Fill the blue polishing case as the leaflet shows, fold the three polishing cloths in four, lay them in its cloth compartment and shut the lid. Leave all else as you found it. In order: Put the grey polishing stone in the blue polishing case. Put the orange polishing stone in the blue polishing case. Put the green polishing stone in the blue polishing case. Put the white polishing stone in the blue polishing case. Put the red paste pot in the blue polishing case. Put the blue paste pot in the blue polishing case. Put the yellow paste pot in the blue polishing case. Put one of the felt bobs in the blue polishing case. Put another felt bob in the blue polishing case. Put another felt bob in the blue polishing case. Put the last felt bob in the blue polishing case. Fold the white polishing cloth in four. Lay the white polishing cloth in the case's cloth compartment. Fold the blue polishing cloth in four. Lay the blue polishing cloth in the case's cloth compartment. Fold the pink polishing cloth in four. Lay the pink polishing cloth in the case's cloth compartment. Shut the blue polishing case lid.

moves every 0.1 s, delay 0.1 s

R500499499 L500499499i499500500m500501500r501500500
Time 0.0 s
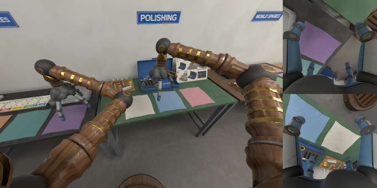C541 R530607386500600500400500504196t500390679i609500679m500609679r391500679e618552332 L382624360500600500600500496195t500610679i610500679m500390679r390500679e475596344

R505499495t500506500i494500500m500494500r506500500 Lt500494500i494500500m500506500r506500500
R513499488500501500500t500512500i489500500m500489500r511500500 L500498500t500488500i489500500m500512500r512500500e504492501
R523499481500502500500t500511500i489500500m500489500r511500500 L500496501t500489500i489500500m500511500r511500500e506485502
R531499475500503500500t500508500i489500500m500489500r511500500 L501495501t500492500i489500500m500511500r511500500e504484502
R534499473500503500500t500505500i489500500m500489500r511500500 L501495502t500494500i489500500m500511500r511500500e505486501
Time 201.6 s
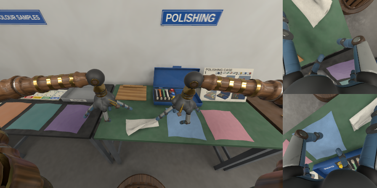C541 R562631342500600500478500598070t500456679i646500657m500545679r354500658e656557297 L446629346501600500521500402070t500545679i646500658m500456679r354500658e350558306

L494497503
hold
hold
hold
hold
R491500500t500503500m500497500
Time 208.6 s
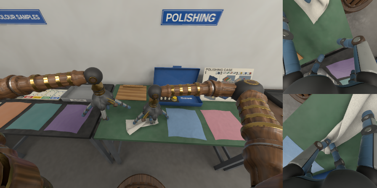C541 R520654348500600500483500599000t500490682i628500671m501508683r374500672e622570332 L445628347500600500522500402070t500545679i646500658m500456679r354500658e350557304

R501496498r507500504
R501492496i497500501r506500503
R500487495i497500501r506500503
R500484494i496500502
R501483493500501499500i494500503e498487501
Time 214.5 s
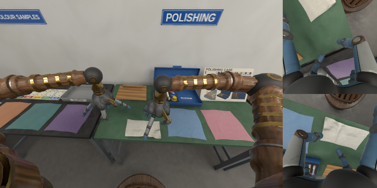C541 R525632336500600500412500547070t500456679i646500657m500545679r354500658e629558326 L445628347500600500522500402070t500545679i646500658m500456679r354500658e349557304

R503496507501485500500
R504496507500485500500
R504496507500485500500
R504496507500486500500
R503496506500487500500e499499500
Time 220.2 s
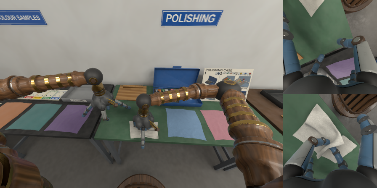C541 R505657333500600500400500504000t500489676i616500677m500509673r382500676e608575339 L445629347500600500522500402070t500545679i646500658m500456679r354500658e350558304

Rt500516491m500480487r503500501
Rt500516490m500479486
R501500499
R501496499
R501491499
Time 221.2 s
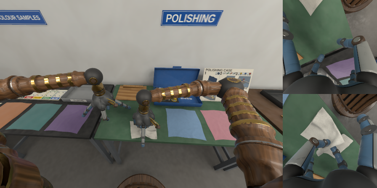C541 R505647333500600500400500504000t500490677i615500677m500510675r385500677e608570339 L445629347500600500522500402070t500545679i646500658m500456679r354500658e350558305

R501480499e500487500
R501480499e502489499
R501480499e503489499
R501481499
R501479500500500500500
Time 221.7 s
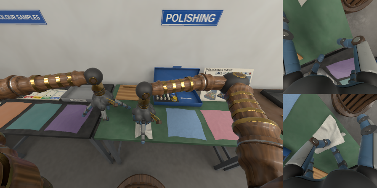C541 R505635333500600500400500504000t500490677i615500677m500510675r385500677e608561339 L445628347500600500522500402070t500545679i646500658m500456679r354500658e350557304

R501481499
R501481499
R501480499
R501480499
R500482499e500488499
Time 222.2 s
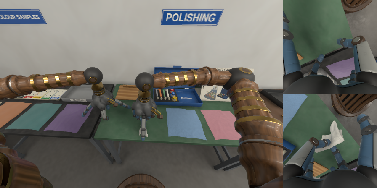C541 R505625333500600500400500504000t500490677i615500677m500510675r385500677e609556338 L445628347500600500522500402070t500545679i646500658m500456679r354500658e350557304

R501484499
R501487499
R501491499
R501495499
hold
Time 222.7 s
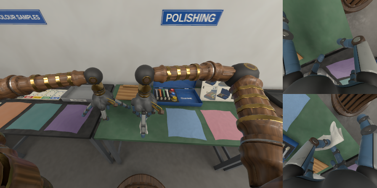C541 R505619333500600500400500504000t500490677i615500677m500510675r385500677e608553338 L445629347500600500522500402070t500545679i646500658m500456679r354500658e350557304

hold
hold
hold
hold
R501499499
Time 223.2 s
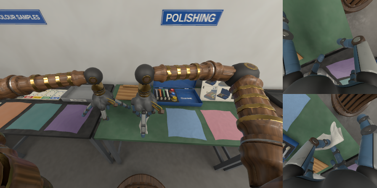C541 R505619333500600500400500504000t500490677i615500677m500510675r385500677e608553338 L445629347500600500522500402070t500545679i646500658m500456679r354500658e350557304

hold
hold
hold
hold
hold
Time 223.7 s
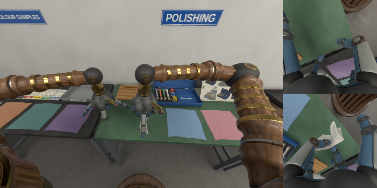C541 R505619333500600500400500504000t500490677i615500677m500510675r385500677e608552338 L445629347500600500522500402070t500545679i646500658m500456679r354500658e350557304

hold
hold
hold
hold
hold
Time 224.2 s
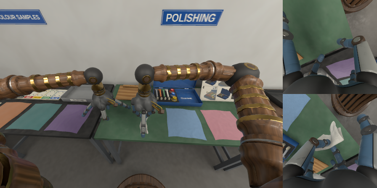C541 R505619333500600500400500504000t500490677i615500677m500510675r385500677e608552338 L445629347500600500522500402070t500545679i646500658m500456679r354500658e350557304

hold
hold
hold
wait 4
R507498504
R514496510
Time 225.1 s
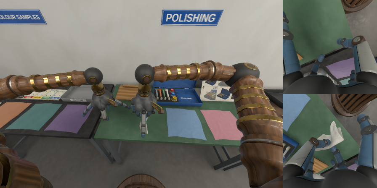C541 R506618334500600500400500504000t500490677i615500677m500510675r385500677e610553337 L445629347500600500522500402070t500545679i646500658m500456679r354500658e350557304

R521494515
R525493519
R527493521e524500487
R527493521e522499487
R527492521e519501488
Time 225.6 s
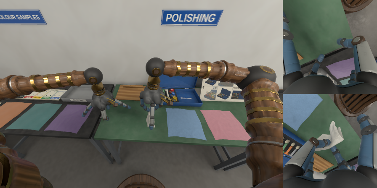C541 R520615346500600500400500504000t500490677i615500677m500510675r385500677e621553331 L445629347500600500522500402070t500545679i646500658m500456679r354500658e349557304

R527493520e519503488
R527494519e518502488
R528496519e517502488
R530498518e518504487
R530499517e517504487
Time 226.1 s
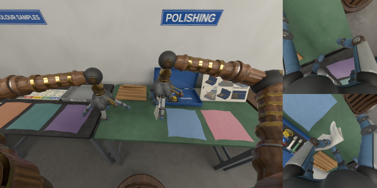C541 R534613357500600500400500504000t500490677i615500677m500510675r385500677e632554323 L445629347500600500522500402070t500545679i646500658m500456679r354500658e349557304

R530499516e516503487
R530499516e514503488
R530499516e514504488
R530499516e514505488
R531500516e513504488
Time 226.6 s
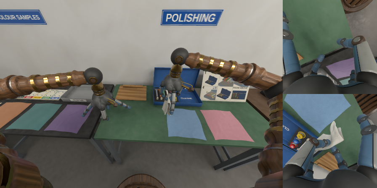C541 R552613367499600500400499504000t500490677i615500677m500510675r385500677e641556316 L445629347500600500522500402070t500545679i646500658m500456679r354500658e349557304

R530500517e509503491
R529499517e509503491
R530499516e509503491
R530500516e508503492
R530500516e506501493
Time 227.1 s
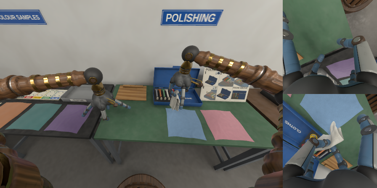C541 R567613376499600500400499504000t500490677i615500677m500510675r385500677e646558310 L445629347500600500522500402070t500545679i646500658m500456679r354500658e349557304

R530499516e505502494
R530498516e504501495
R530499516e504500495
R529500516
R529499517
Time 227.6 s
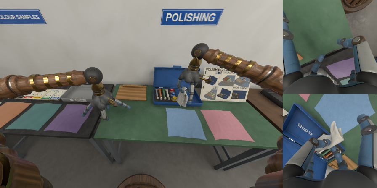C541 R584612386499600500400499504000t500490677i615500677m500510675r385500677e649558306 L445628347500600500522500402070t500545679i646500658m500456679r354500658e349557304

R530499517
R530499516
R529499516e500499500
R529499516e499498501
R530499516e498501503
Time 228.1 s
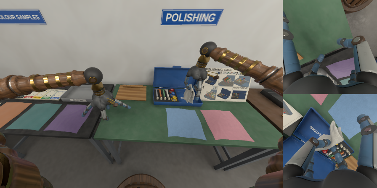C541 R600613396499600500400499504000t500490677i615500677m500510675r385500677e650559305 L444629347500600500522500402070t500545679i646500658m500456679r354500658e349557304

R530500516e497501504
R529501516e496499505
R529501516e495501507
R529502515e495501507
R527508514e495505507
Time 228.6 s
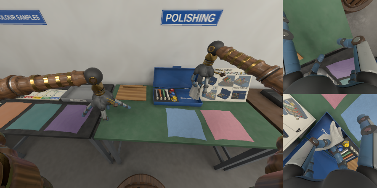C541 R617614405499600499400499504000t500490677i615500677m500510675r385500677e649559306 L444629347500600500522500402070t500545679i646500658m500456679r354500658e349557304

R524514512e495507507
R515520507
R506524502
R501521499
R500514498
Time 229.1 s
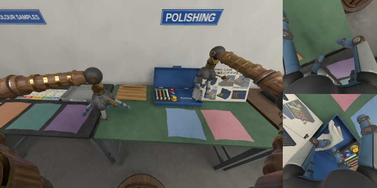C541 R625624409500600500400500504000t500490677i615500677m500509675r385500677e648564307 L444628347500600500522500402070t500545679i646500658m500456679r354500658e349557304

R499506498
R499501499
hold
hold
hold
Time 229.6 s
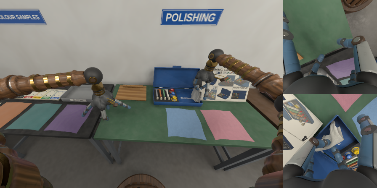C541 R625626409500600500400500504000t500490677i615500677m500509675r385500677e649566307 L444628347500600500522500402070t500545679i646500658m500456679r354500658e349557304

hold
R498498499
hold
hold
hold
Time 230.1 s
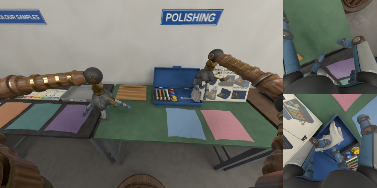C541 R624626409500600500400500504000t500490677i615500677m500509675r385500677e649566307 L444628347500600500522500402070t500545679i646500658m500456679r354500658e349557304

hold
hold
hold
hold
hold
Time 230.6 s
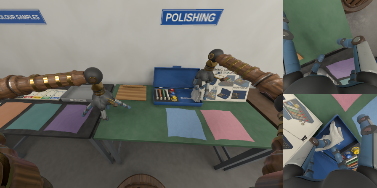C541 R624626409500600500400500504000t500490677i615500677m500509675r385500677e649566307 L444628347500600500522500402070t500545679i646500658m500456679r354500658e349557304

hold
hold
hold
hold
R499502499
R499506499
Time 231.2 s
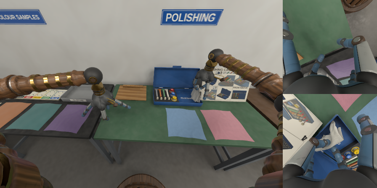C541 R624626409500600500400500504000t500490677i615500677m500509675r385500677e649566307 L444628347500600500522500402070t500545679i646500658m500456679r354500658e349557304

R498509499
R497511499e497506505
R496512499e498505502
R495512499501500500500
R493511499502500500500
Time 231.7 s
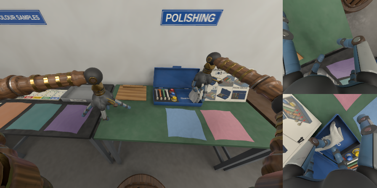C541 R623634409500600500400500504000t500490677i615500677m500509675r385500677e649569307 L444629347500600500522500402070t500545679i646500658m500456679r354500658e349557304

R490508499503500500500
R489507498504500500500
R489507498504500500500
R489508499503500500500
R489508499503500500500
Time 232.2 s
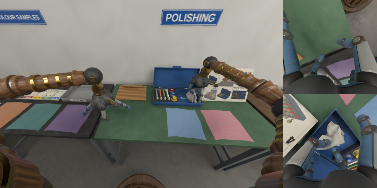C541 R618638409500600506400500504000t500490677i615500677m500509675r385500677e650573305 L444629347500600500522500402070t500545679i646500658m500456679r354500658e349557304

R489507499504500501500
R489507498504500501500e501504499
R489507498504500500500e500504500
R488506499503500500500
R487506499503500500500
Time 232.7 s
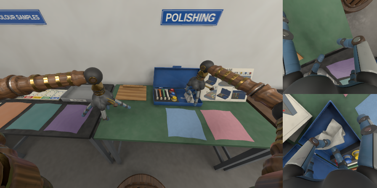C541 R611643409500599513400499504000t500490677i615500677m500509675r385500677e651577304 L444629347500600500522500402070t500545679i646500658m500456679r354500658e349557304

R488506499503500500500
R488506498504500500500
R488505498504500500500
R487504499
R487503500501500500500
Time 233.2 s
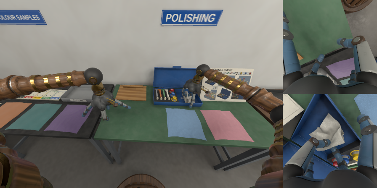C541 R605646409500598519400499504000t500490677i615500677m500509675r385500677e651580303 L444629347500600500522500402070t500545679i646500658m500456679r354500658e349557304

R487502500501500500500
R489501499501500500500e497499504
R491500499501500500500
R494500499501500500500
R497500499
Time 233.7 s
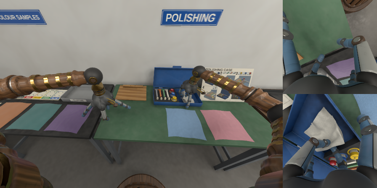C541 R599648410500598520400499504000t500490677i615500677m500509675r385500677e650580304 L445629347500600500522500402070t500545679i646500658m500456679r354500658e349557304

hold
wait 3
R499499498t500513492i504500498m500481488r496500498
R498498498t500504497i515500492m500493496r485500492
R497497498t500490501i522500487m500510502r480500488
R496496498t500493502i521500487m500508503r477500486
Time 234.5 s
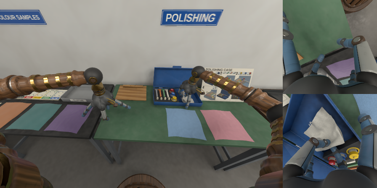C541 R598647409500598521400499505003t500488676i629500670m500510675r372500671e650580304 L444629347500600500522500402070t500545679i646500658m500456679r354500658e349557304

R497496498t500487503i514500490m500516505r482500487
R498497499t500487501i510500492m500515502
hold
Rm500506500r495500496
Rr495500496
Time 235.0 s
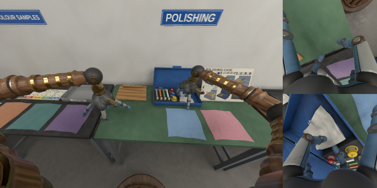C541 R597646409500598520400499505038t500471679i645500658m500528678r359500662e650580305 L444629347500600500522500402070t500545679i646500658m500456679r354500658e349557304

hold
hold
R500490497
R500480495
R499471491
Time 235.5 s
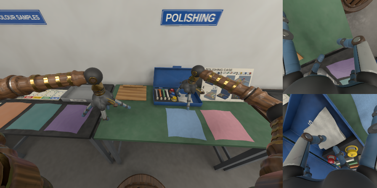C541 R597642408500598521400499505039t500470679i646500658m500529679r354500658e651578304 L444629347500600500522500402070t500545679i646500658m500456679r354500658e349557304

R498468487500500499500e503481498
R498471480498503500500
R497477472495506501500t500497500m500504500
R497484467493508501500t500491500m500509500
R496489465492509501500t500486500m500514500e504492495
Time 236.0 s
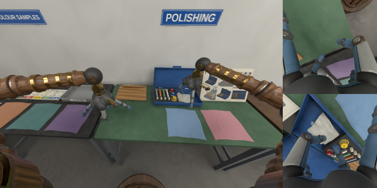C541 R596629398501599517401500511043t500468679i646500658m500531679r354500658e654570300 L444629347500600500522500402070t500545679i646500658m500456679r354500658e349557304

R496490464492509501500t500485500m500516500e504493495
R495490464492508501500e504494493
R492492465492509502500e503495495
R490494468493510502500
R488496475495513501500
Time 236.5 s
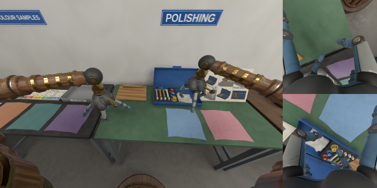C541 R593624379501600504404500528077t500452679i646500658m500548679r354500658e658566295 L445629347500600500522500402070t500545679i646500658m500456679r354500658e349557305

R487498482497515500500
R485500486499516500500
R484501487500516501500
R483501487500515501500e496499506
R482501488499515500500e495497507
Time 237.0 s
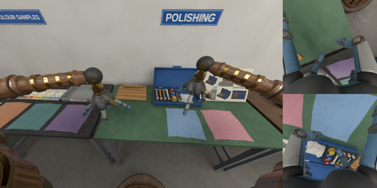C541 R585624370501600501416500555078t500452679i646500658m500549679r354500658e657566295 L444629347500600500522500402070t500545679i646500658m500456679r354500658e349557305

R482501488499516500500e496499507
R483501488500516501500e496502506
R483499488500516501500e496498506
R483501487500515501500
R483500487500515500500
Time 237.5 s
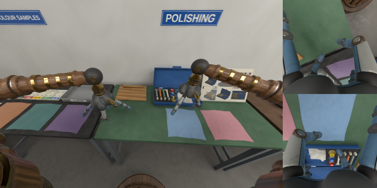C541 R575625363501600501438500578078t500452679i646500658m500549679r354500658e656565298 L445629347500600500522500402070t500545679i646500658m500456679r354500658e349557305

R482500488500516500500
R482501488500516501500
R483501488500515501500
R483501487500515500500
R483501488500515500500e494498509
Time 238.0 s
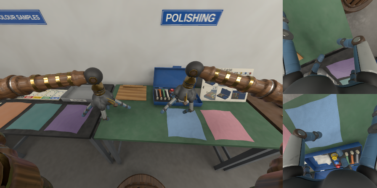C541 R566626357501600501464499593078t500452679i646500658m500549679r354500658e653565302 L445629347500600500522500402070t500545679i646500658m500456679r354500658e349557305

R484501489500514501500e495497507
R487500490499513501500
R490500492499510500500
R492500494500506500500 L500499499
R496500496500503501500
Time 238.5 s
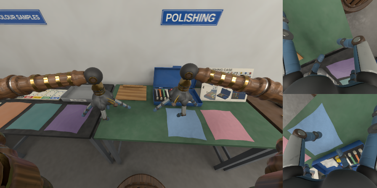C541 R558626352501600500488500599078t500452679i646500658m500549679r354500658e650563306 L445629347500600500522500402070t500545679i646500658m500456679r354500658e349557304

hold
hold
R500499499500500500500
hold
hold
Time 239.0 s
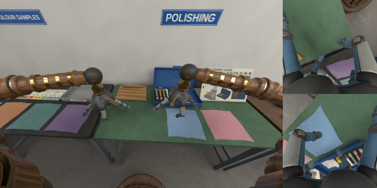C541 R558626352501600500490500599078t500452679i646500658m500549679r354500658e650563305 L444629347500600500522500402070t500545679i646500658m500456679r354500658e349557304

B500494500
B500483500
B500472500
B500461500
B500452500
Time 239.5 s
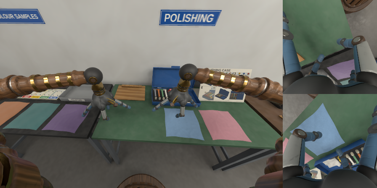C541 R559626352501600500490500599078t500452679i646500658m500549679r354500658e652563305 L446629347500600500522500402070t500545679i646500658m500456679r354500658e351557305

R502500499 B500445500
B499440500
B499437501
B500437501
B500438500
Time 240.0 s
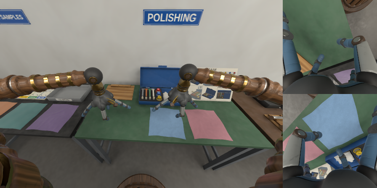C541 R558626352501600500489500599078t500452679i646500658m500549679r354500658e654563305 L444629347500600500522500402070t500545679i646500658m500456679r354500658e353557304

B500441500
B500447500
B500455500
B500464500
B500474500
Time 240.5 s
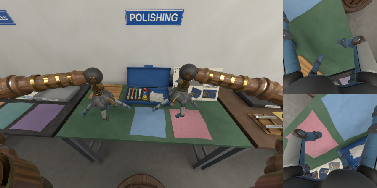C541 R557626352500600500489500599078t500452679i646500658m500549679r354500658e651564305 L444628347500600500522500402070t500545679i646500658m500456679r354500658e350557304

B500486500
hold
hold
hold
hold
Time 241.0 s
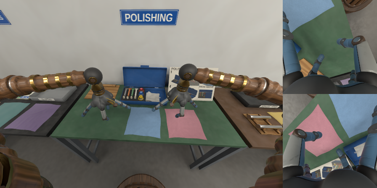C541 R557626352501600500489500599078t500452679i646500658m500549679r354500658e651563306 L444629347500600500522500402070t500545679i646500658m500456679r354500658e349557304

hold
hold
hold
hold
R495502499 L506502501t500502500m500498500
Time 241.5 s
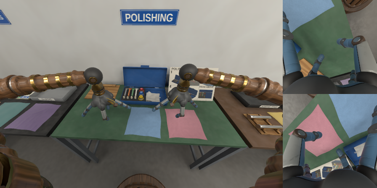C541 R558626352501600500489500599078t500452679i646500658m500549679r354500658e650563305 L445629347500600500522500402070t500545679i646500658m500456679r354500658e349557304

R490506499 L514504503500501500500t500504500m500496500
R486509499 L521506505500502500500
R482511499 L526508506500503500500
R481512499 L528509506500503500500
R481512499 L527508506501503500500e522505525
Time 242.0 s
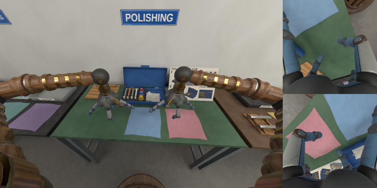C541 R550631352501600500490500599078t500452679i646500658m500549679r354500658e645567312 L455632350500600500518500402077t500549679i646500658m500452679r354500658e358560316

R481511499 L527508506e521504523
R480511498 L528509506500502499500e524504523
R480512498500500501500 L528509507500503499500e524506522
R481512499 L527508506501503500500
R482513499e487506512 L527508506501503500500
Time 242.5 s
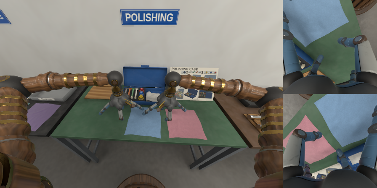C541 R540638352500600500490500599078t500452679i646500658m500549679r354500658e637570320 L470637354500600500514500401077t500549679i646500658m500452679r354500658e371561328

R484516498 L526510505500503499500
R489518499 L522516504
R492519500 L517521502
R495519499 L511523500e510513508
R497518499e498506501 L506522499e506511504
